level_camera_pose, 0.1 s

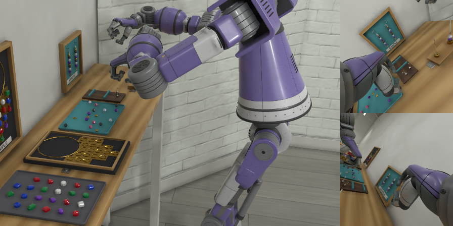R -211 573 1839, -47 74 -48, -53 -67 -52, 8, tips 17 31 106, 18 64 108, 6 43 74, -10 40 66. L -146 648 1570, -1 100 0, 92 1 -40, 8, tips 17 -31 106, 18 -64 108, 7 -43 74, -10 -40 66. Base. Camera 729, 2 44 90, 100 -4 0
R447643710453574452447433448008t500500500i500500500m500500500r500500500 L463662643499600500592501460008t500500500i500500500m500500500r500500500 B500500500

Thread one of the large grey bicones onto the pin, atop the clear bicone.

Rt500499500r500500501 L461667634499600500591501459008i500501500
